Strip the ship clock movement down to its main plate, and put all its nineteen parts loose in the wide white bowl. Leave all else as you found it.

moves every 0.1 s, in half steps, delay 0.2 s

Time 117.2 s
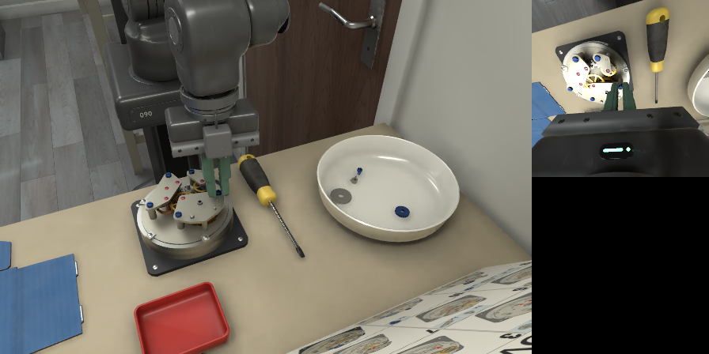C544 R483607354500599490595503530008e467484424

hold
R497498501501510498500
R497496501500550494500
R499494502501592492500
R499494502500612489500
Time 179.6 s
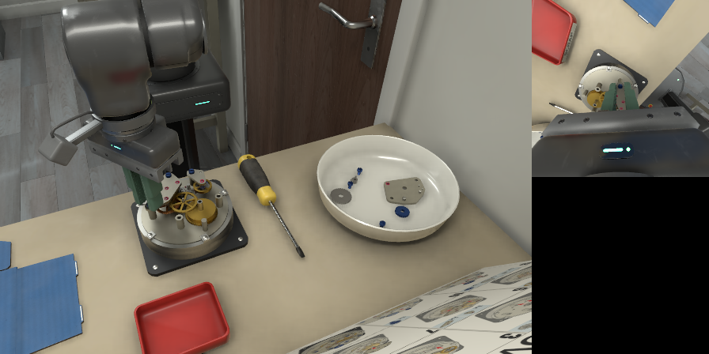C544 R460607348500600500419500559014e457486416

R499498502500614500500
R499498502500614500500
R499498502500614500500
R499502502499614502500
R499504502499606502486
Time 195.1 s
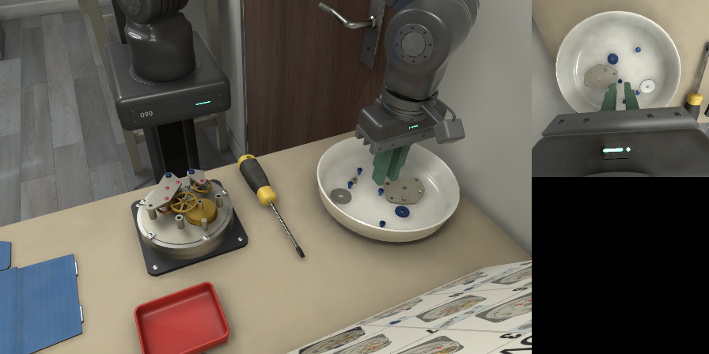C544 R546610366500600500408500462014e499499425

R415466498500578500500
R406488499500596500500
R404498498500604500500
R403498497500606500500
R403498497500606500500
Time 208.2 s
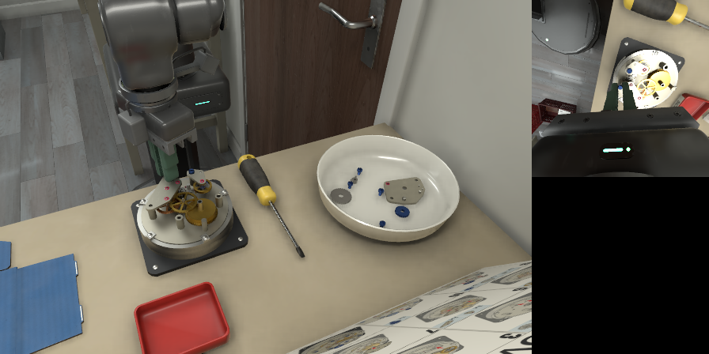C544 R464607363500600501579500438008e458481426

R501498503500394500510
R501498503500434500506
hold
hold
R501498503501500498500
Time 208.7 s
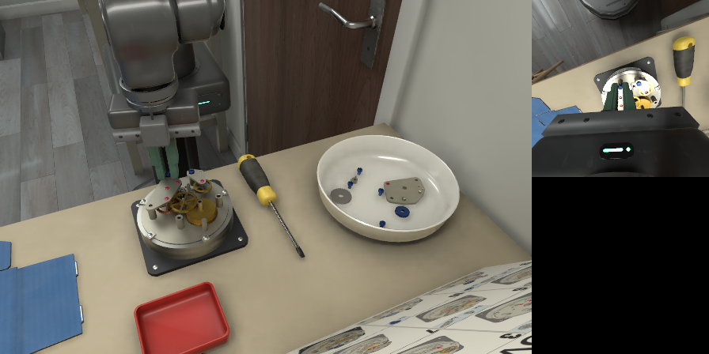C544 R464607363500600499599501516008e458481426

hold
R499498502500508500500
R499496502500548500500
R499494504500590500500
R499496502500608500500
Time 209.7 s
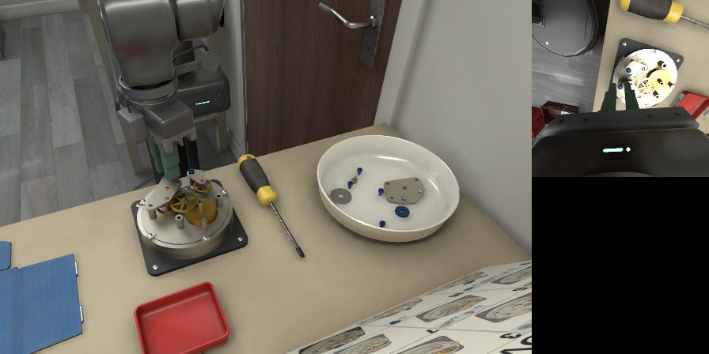C544 R464606363500600500561500421014e458481426

R499498502500612500500
R499500502500612500500
R499500502500612500500
R499498502500612500500
R499498502500614500500
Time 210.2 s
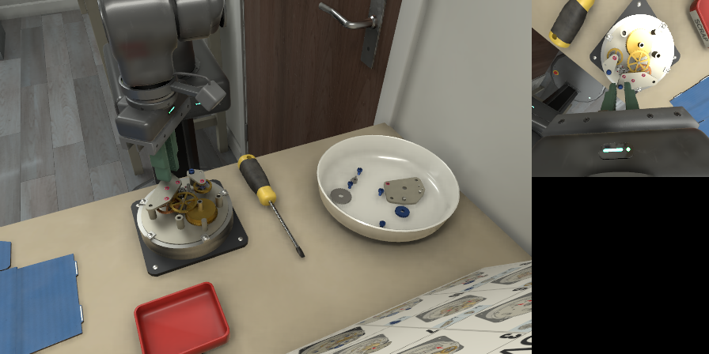C544 R464606363500600500462500408014e458481426

R501498503500614500500
R501500503500612500500
R499498502500612500500
R499498502500612500500
R499498502498612499500
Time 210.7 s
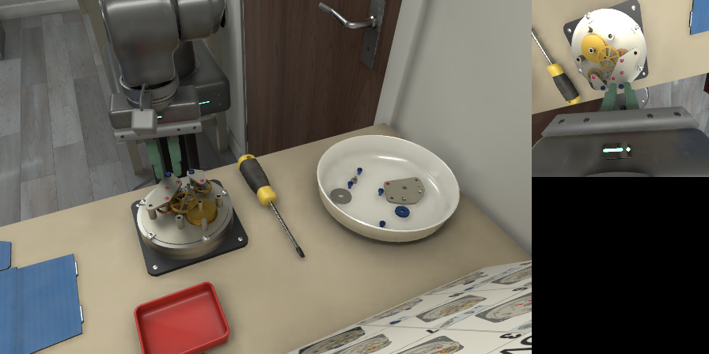C544 R464606363500600500401500488014e458481426

R499500502498612499500
R499500502500614500500
R499498502500614500500
R499498502500612500500
R499498502500612500500
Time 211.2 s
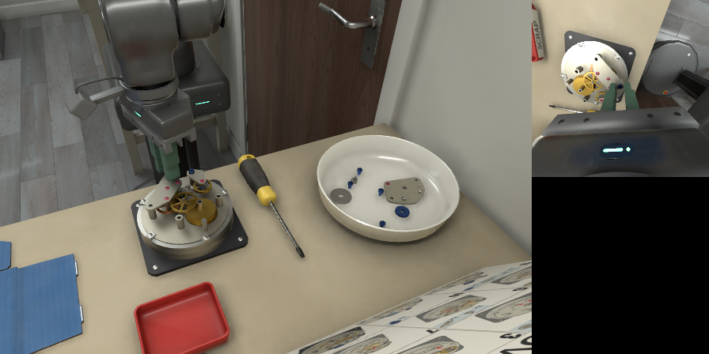C544 R464606363500600500441500581014e458481426

R499500502500612500500
R499502502498612499500
R499504502498606499486
R499502502500566500500
R499500502500524500500
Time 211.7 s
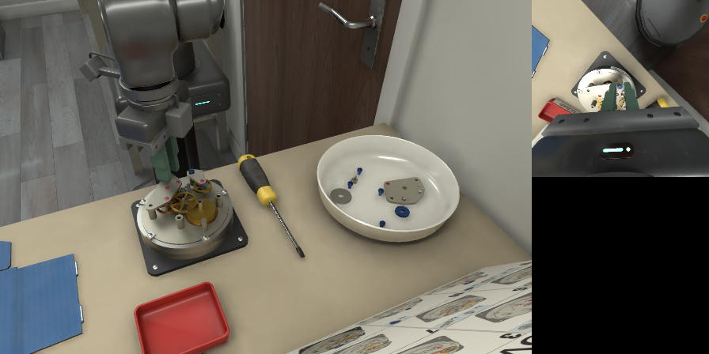C544 R464607363500600500540500592014e458481426

hold
hold
hold
R501498503500452500500
R501498503500406500500
R501498503500388500500
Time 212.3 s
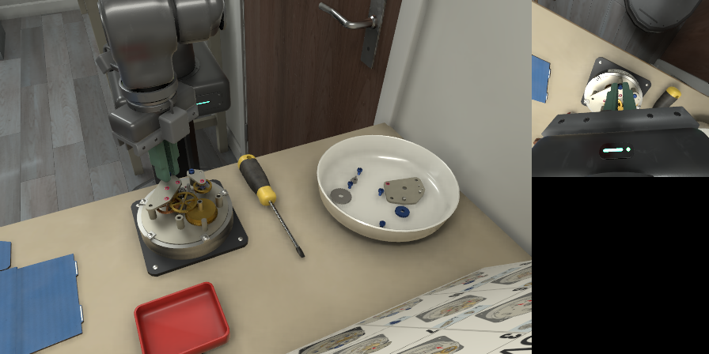C544 R464607363500600500557500582008e458481426

R501498503500388500500
R501498503500388500500
R501498503500388500500
R501498503500386500500
R501498503500386500500
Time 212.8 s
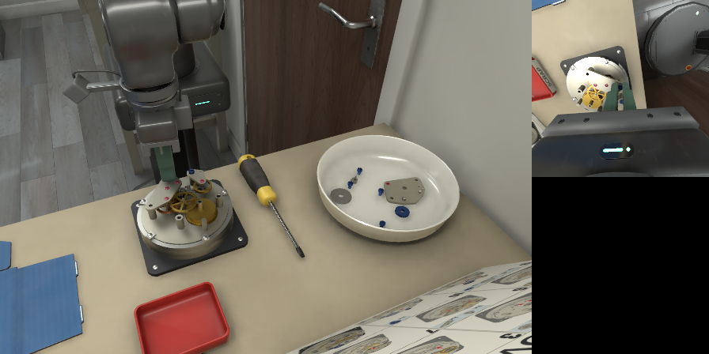C544 R464607363500600500465500594008e458481426

R501498503500388500500
R501498503502388501500
R501498503502388501500
R501498503501388498500
R501498503501388498500
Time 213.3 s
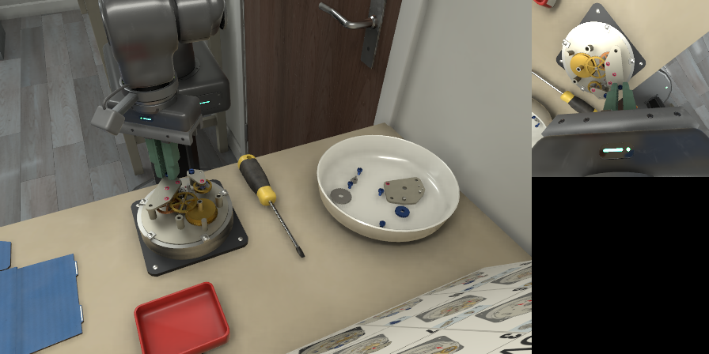C544 R464607363500600500401500515008e458481426

R501498503500386500500
R501498503500386500500
R501498503500388500500
R501498503500388500500
R501498503500388500500
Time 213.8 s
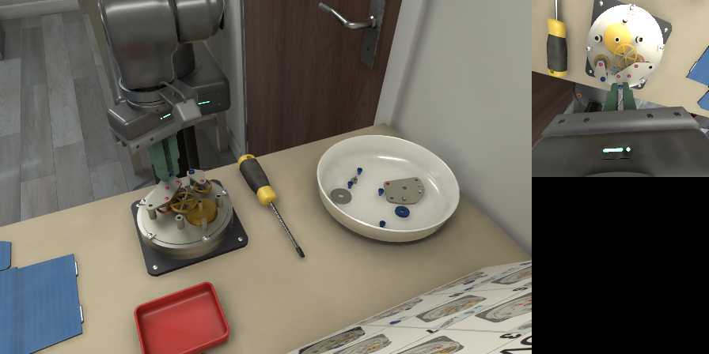C544 R464607363500600500438500421008e458481426

R501498503500388500500
R501498503501388498500
R501498503501386498500
R501498503500386500500
R501498503500388500500
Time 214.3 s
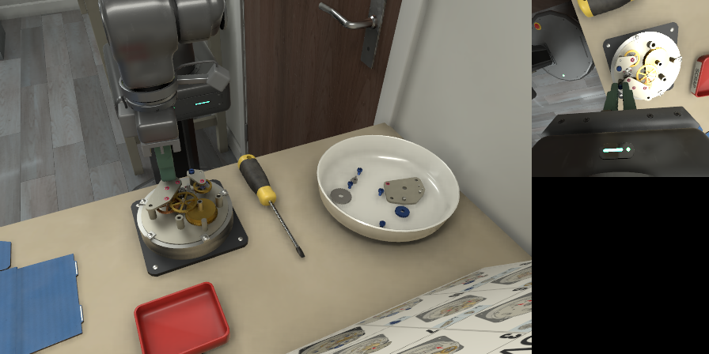C544 R464607363500600500537500407008e458481426

R501498503500388500500
R501498503501388498500
R501498503501394498500
R501494503498434499500
R501490503498476499500
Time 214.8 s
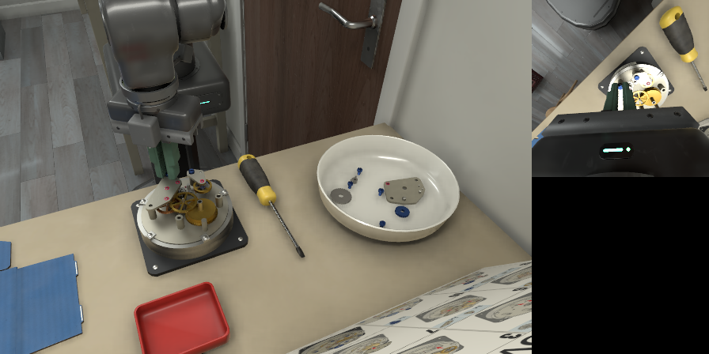C544 R464607363500600500599500487008e458481426

hold
hold
hold
R499488502
R504478501500504500500
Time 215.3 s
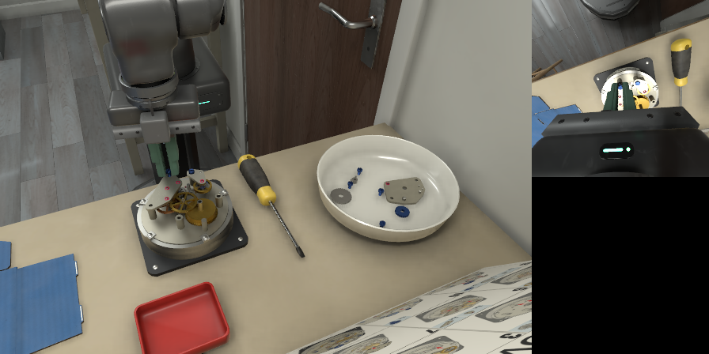C544 R464606363500600500599500517008e458480427

R518470503500518500500
R539468504500538500500
R565474503500566500500
R582486503500588500500
R590494504500600500500
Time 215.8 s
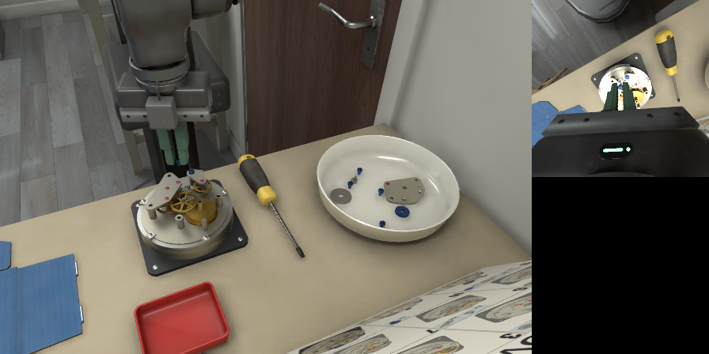C544 R470599363500600500600500496008e458479430

R592498505501606498500
R592498505501606498500
R592500505500606500500
R592500505500608500500
R592498505501608498500
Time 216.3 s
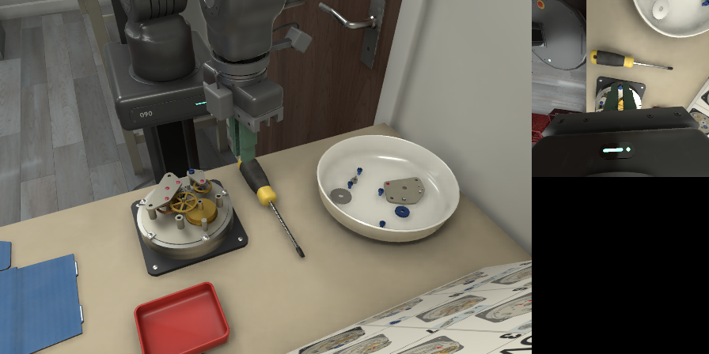C544 R495598364500600500555500416008e468481431

R592498505499606497500
R592500505498606499500
R592500505500606500500
R590504504501606498500
R580524503501598498500
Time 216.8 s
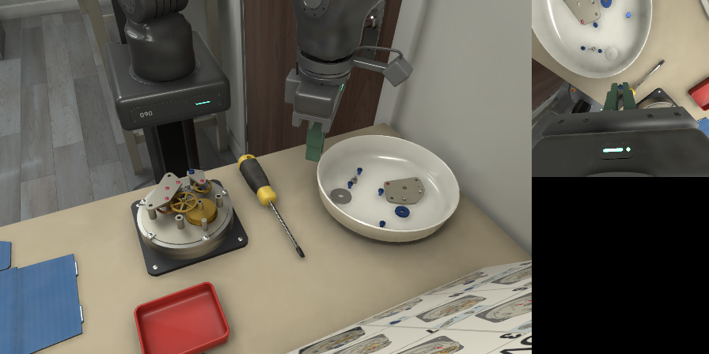C544 R521599365499600500460500409008e480486430

R567544504501584498500
R540562502498556499500
R514566503498528499500
R499554502
R496538500501504498500
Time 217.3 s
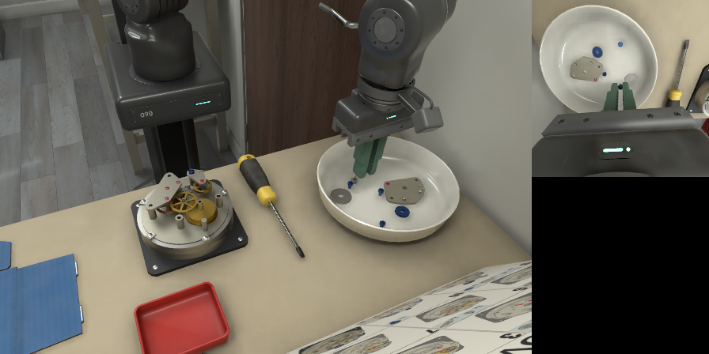C544 R538610365499600500409499458008e493495426

R496524500
R496516500
R497506501
hold
hold
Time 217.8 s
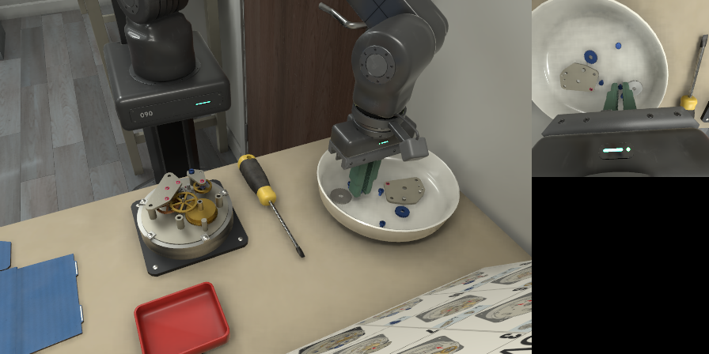C544 R538618365500600500408500461008e497499423

hold
hold
R496498500
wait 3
R498498499500500500510
R498498499500500500506
R497498501
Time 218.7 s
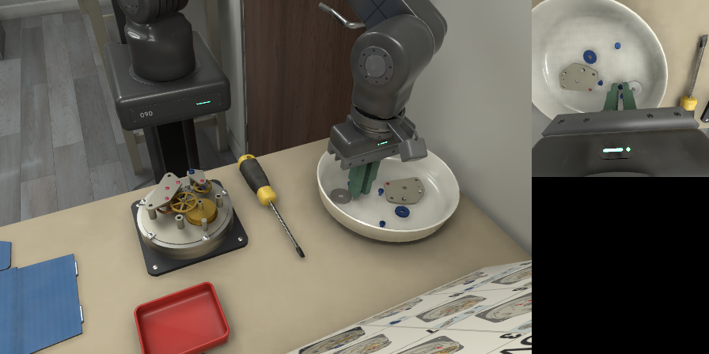C544 R538618365500600500408500461008e497499423

hold
hold
hold
hold
hold
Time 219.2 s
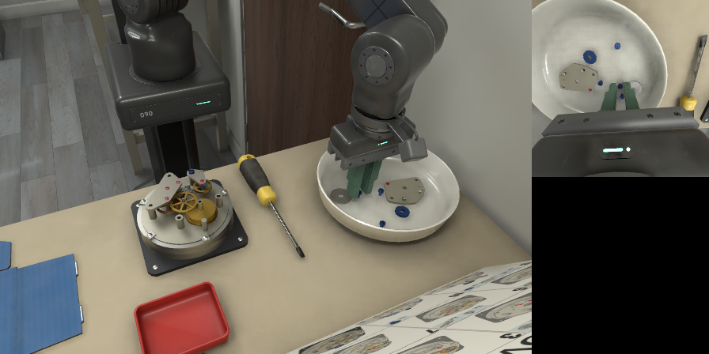C544 R537618365500600500408500461014e497499423

hold
R497486501
R497470501498500499524
R497450501
R489438500500502500500
R461432496500510500500
R428440492500518500500
R399462490500524500500
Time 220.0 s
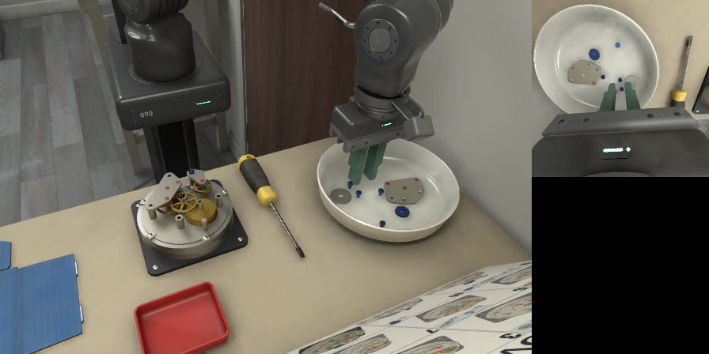C544 R537609365500600500408500461028e493495426

R383486488502528501500
R378498488502530501500
R376500488500532500500
R376498488500532500500
R376498488499530502500
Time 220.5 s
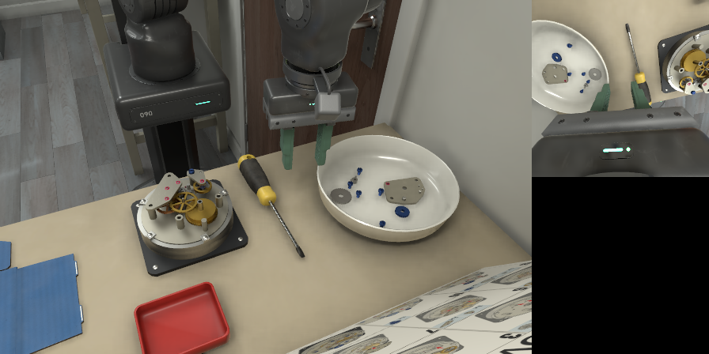C544 R511601362500600500401500483038e478486428

R381500487499530502500
R385500487499530502500
R399502490499530502500
R415506493500528500500
R442512495500518500500
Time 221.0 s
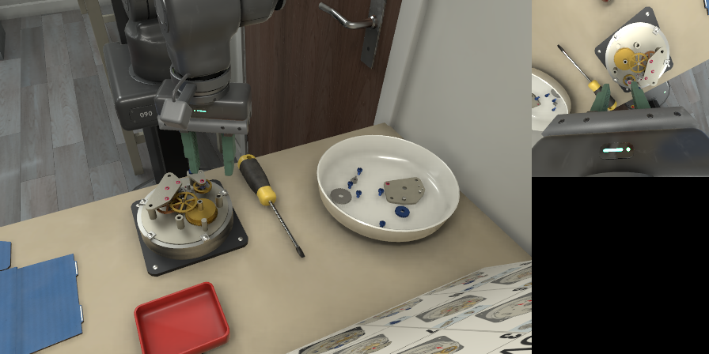C544 R478601358500600500401500512038e463482426

R465516497499510502500
R483512500
hold
hold
hold
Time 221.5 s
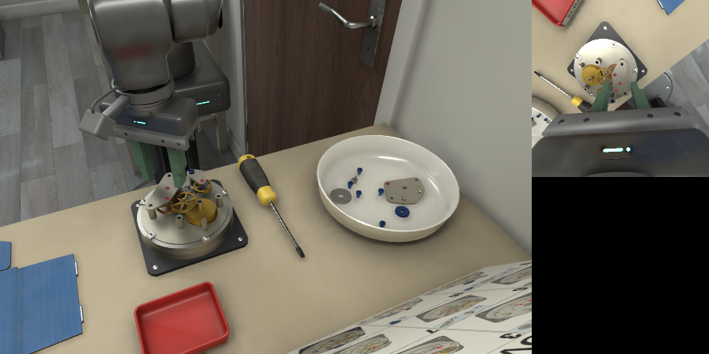C544 R464604356500600500404500527038e458482424

hold
hold
R501498503
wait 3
R501508503
R501516503
R499518502
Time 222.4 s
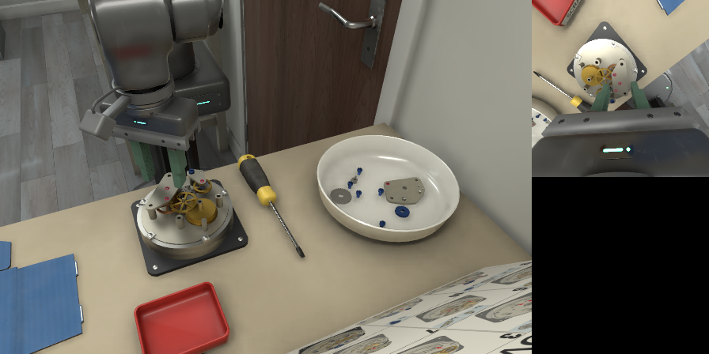C544 R464604357500600500404500527038e458482424

R500514500
R499510502
R499508502
hold
hold
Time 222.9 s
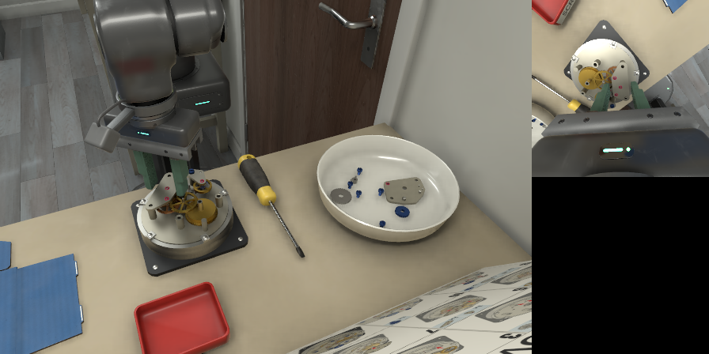C544 R465608356500600500404500527038e459483421

R499500502500500500462
hold
hold
hold
hold
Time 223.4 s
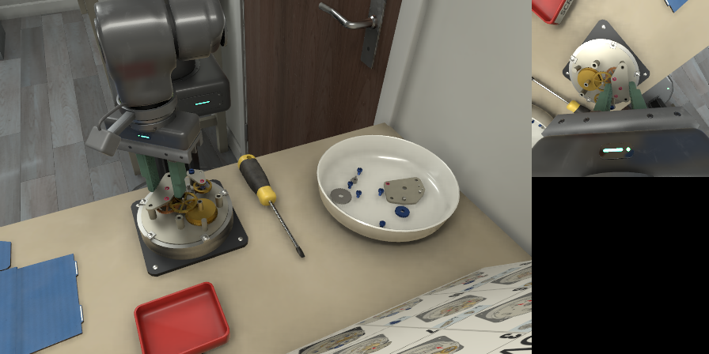C544 R465609356500600500404500527030e459484421

hold
R499488504
R503476503
R516466502
R535464503
R563472502
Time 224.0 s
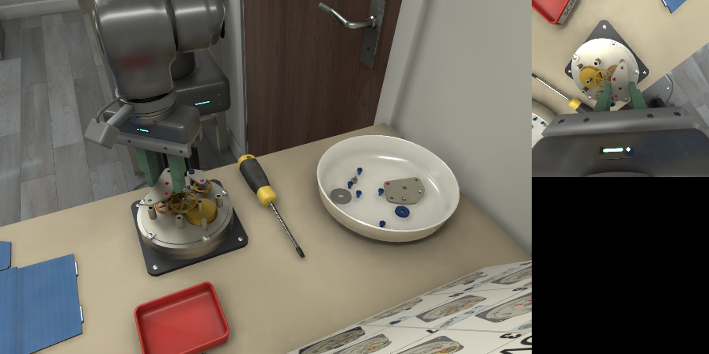C544 R465606357500600500404500527030e459483422

R590484504
R609494505
R618498504
R621498503
R623498504
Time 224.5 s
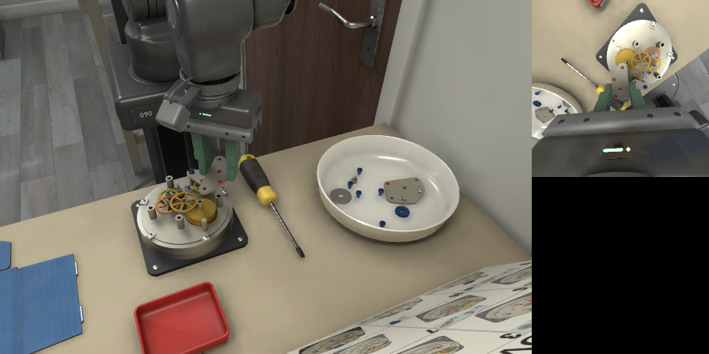C544 R487601357499600500404499527030e466483425

R622498505
R622498505
R620498505
R618504504
R606526504
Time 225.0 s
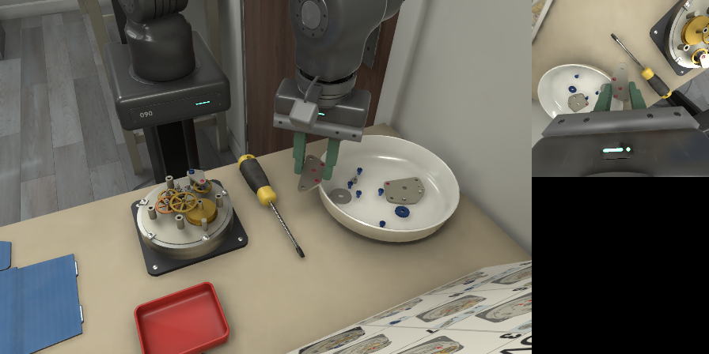C544 R521601358499600500404499527030e482489425

R585548502
R547564501
R515566501
R497552501
R496534500
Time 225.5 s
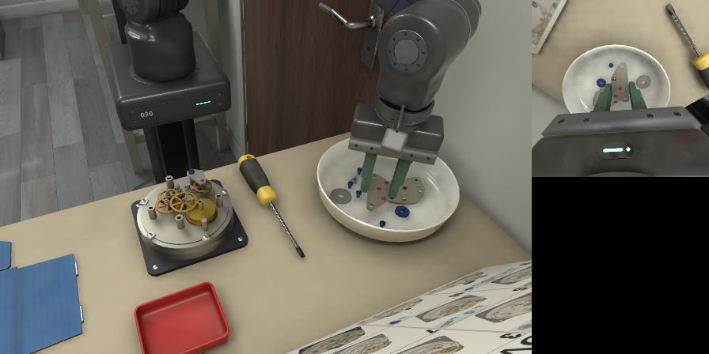C544 R543612358499600500404499527030e497501421

R497522501
R497514501
R497508501
hold
hold
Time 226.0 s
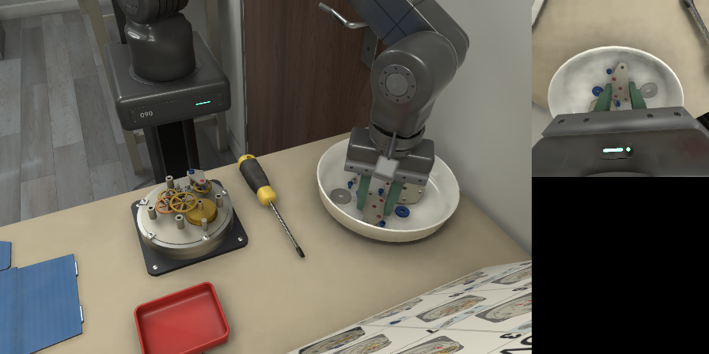C544 R542621358500600500404500527030e500505418

hold
hold
hold
R496496500
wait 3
R497498501500500500510
R497498501500500500507
hold
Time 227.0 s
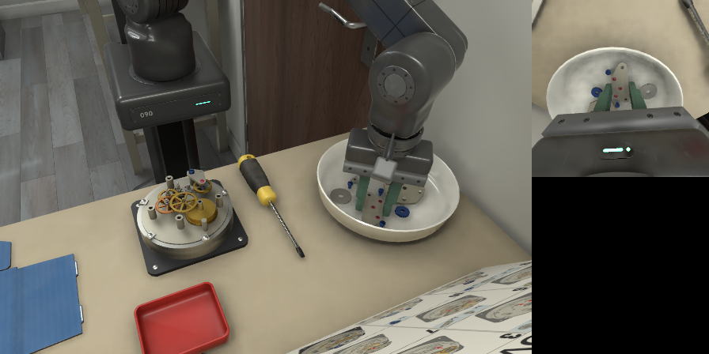C544 R542621358500600500404500527030e500505418

hold
hold
hold
hold
hold
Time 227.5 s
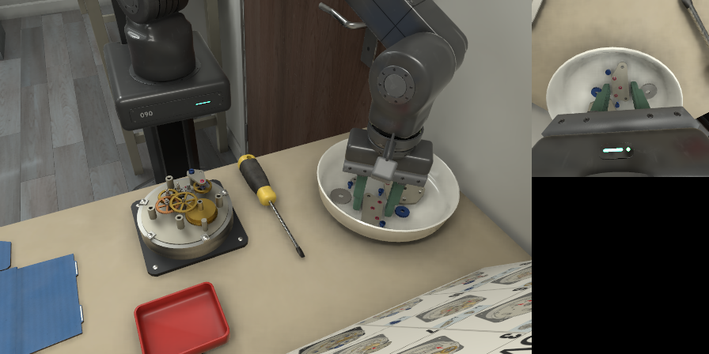C544 R542621358500600500404500527037e500505418

R497486501
R497470501500500500477
R498450499500502500500
R496436500500508500500
R473426505500532500500
R444426507500558500500
R411450509501580498500
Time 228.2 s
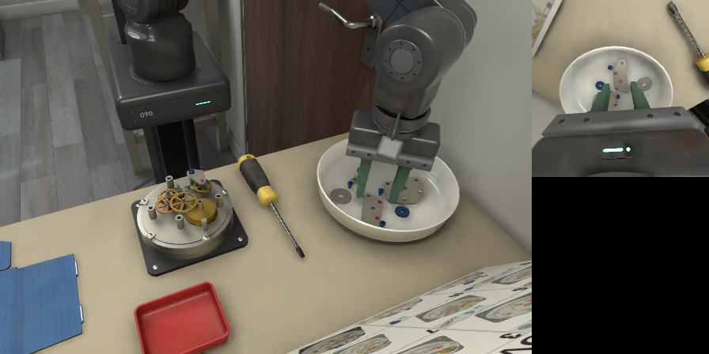C544 R542611358499600500405499530036e497501421

R389478511500594500500
R380494512500602500500
R378498512500602500500
R377498514500602500500
R377498514499602502500
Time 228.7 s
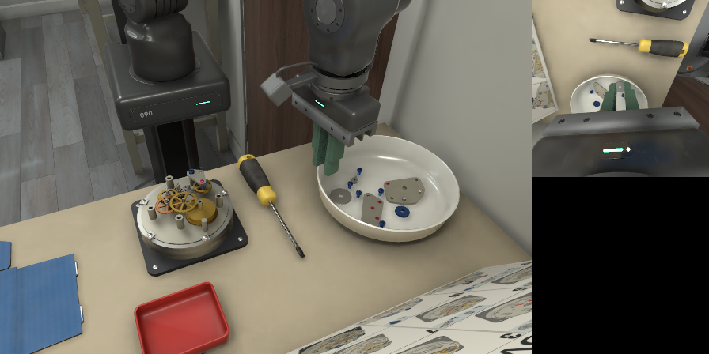C544 R518601360500600500451500587014e481488426

R380498512499602502500
R386500513500602500500
R400504511500598500500
R417506509501590503500
R442512506501564503500
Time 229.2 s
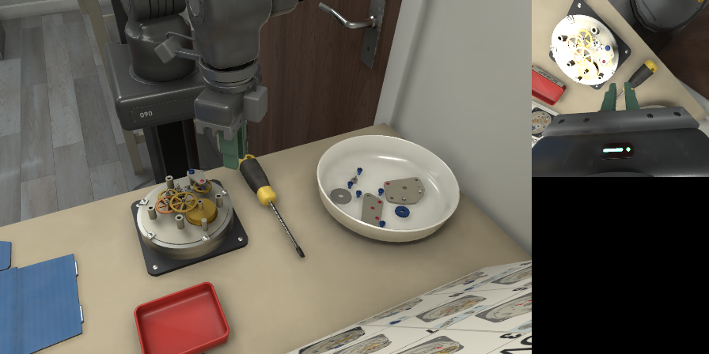C544 R486601363501600500543500590014e466481430

R466516506499534502500
R483512504500514500500
hold
hold
hold
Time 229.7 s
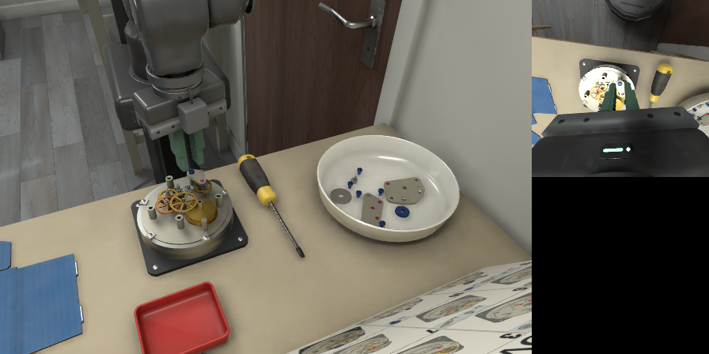C544 R472604365500600500581500558014e460480429

hold
hold
R501500503
hold
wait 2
R499506502
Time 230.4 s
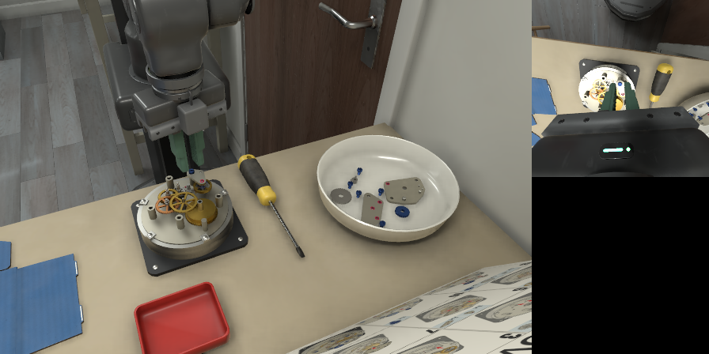C544 R473604365500600500581500558014e461480429

R499512502
R499514502
R499512502
R499508502
hold
hold
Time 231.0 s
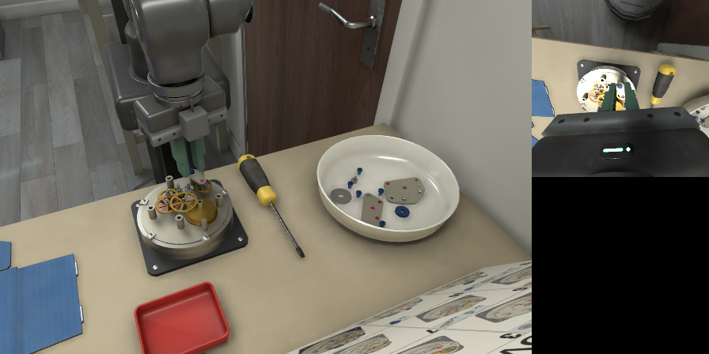C544 R473607365500600500581500558014e461481427

R499498502500500500486
hold
hold
hold
hold
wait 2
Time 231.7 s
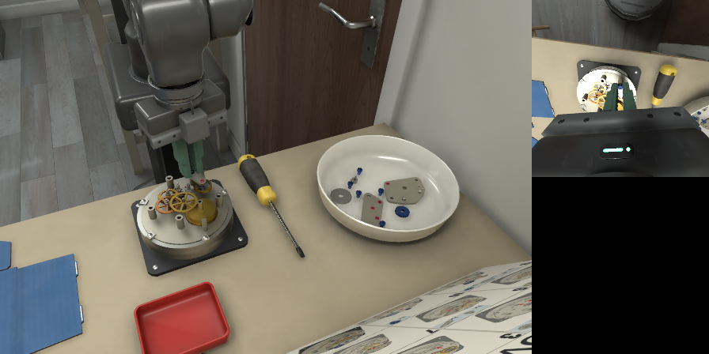C544 R472607365500600500581500558008e462481427

hold
R501498503500452500500
R501498503500406500500
R501498503500388500500
R501498503500386500500
R501498503500386500500
R501498503501388498500
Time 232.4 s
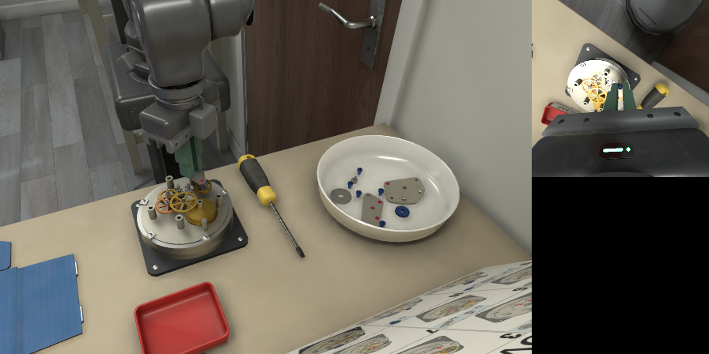C544 R472607365500600500539500592008e462481427

R501498503501388498500
R501498503501386498500
R501498503500386500500
R501498503500388500500
R501498503500388500500
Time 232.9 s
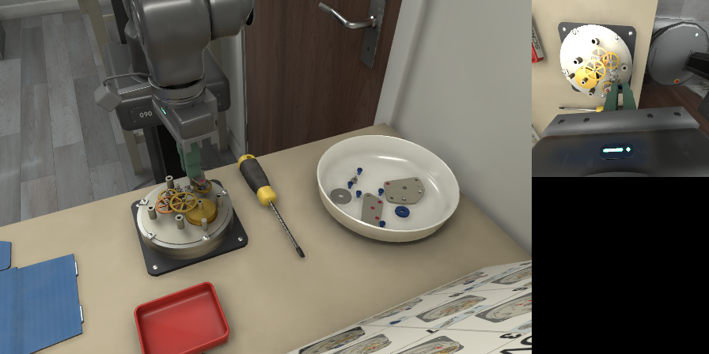C544 R472607365500600500439500579008e462481427

R501498503501386498500
R501498503501386498500
R501498503500388500500
R501498503500388500500
R501498503500386500500
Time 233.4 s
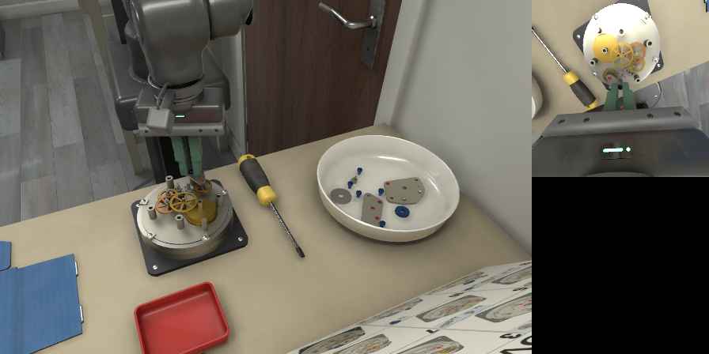C544 R472607365500600500401500486008e462481427

R501498503500386500500
R501498503500386500500
R501498503501388498500
R501498503501388498500
R501498503500386500500
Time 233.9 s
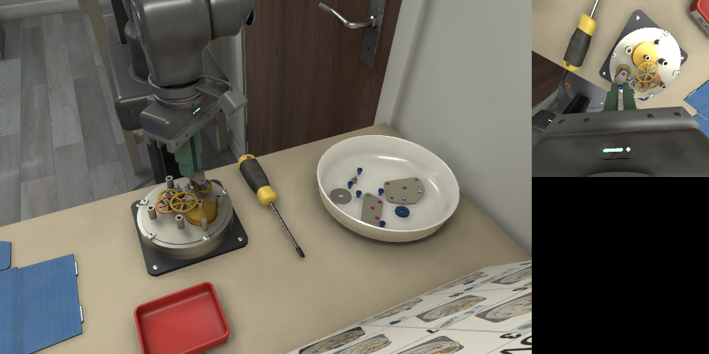C544 R472607365499600500463500407008e462481427

R501498503500386500500
R501498503500388500500
R501498503501388498500
R501498503501386498500
R501498503500386500500
